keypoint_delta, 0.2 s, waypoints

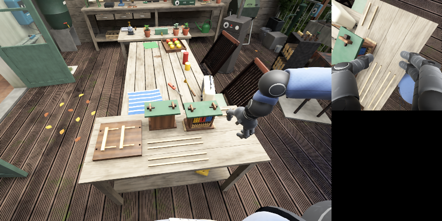R 371 626 469, 10 93 37, 52 27 -81, 70, tips 0 -47 176, 15 45 178, -15 46 178. Base. Camera 862, 0 73 68, 100 1 0

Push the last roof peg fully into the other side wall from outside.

done
